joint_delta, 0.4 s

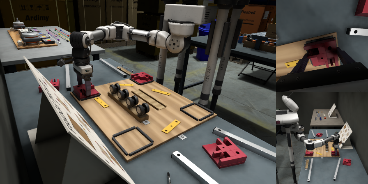R joints 82 92 -88 107 -87 92 -140, 667 -234 31, 0 0 -100, -26 -97 0, 89. Torso joints 559. Base. Camera 1131 445 420, -71 -55 -45, -63 78 5

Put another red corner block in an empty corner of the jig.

R501495494501493495500513
